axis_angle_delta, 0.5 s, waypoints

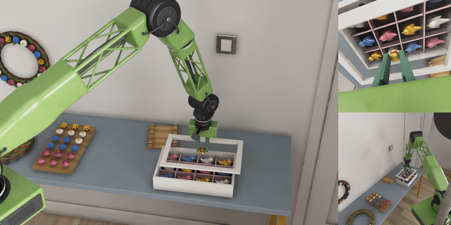R 887 -213 115, 1 0 -100, -45 89 -1, 23. Base. Camera -399 -1047 1339, 65 51 -56, 61 -80 -2

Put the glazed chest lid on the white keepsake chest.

position: -3.8 0.5 -1.4; rotation: 0.27 0.96 0.03 0.4; gripper: 0.0
base: 0.0 0.0 0.0
